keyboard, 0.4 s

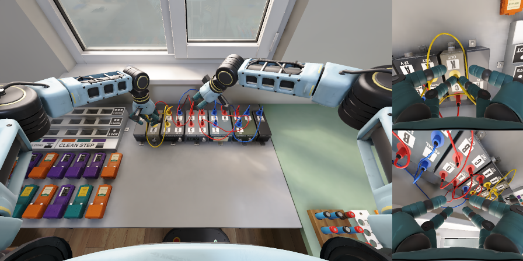R 24 435 476, -34 87 37, -74 -1 -67, 33, tips 19 -24 109, 19 25 109, -19 17 131, -19 -17 131. L -212 526 434, -4 100 -6, -99 -3 13, 32, tips 19 24 109, 19 -24 109, -19 -9 131, -19 10 131. Base. Head 0 53. Camera 635, 0 80 60, 100 0 0

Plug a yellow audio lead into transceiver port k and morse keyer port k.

R> x1 L> d1 middle 0 5 -3 ring 0 -6 -3
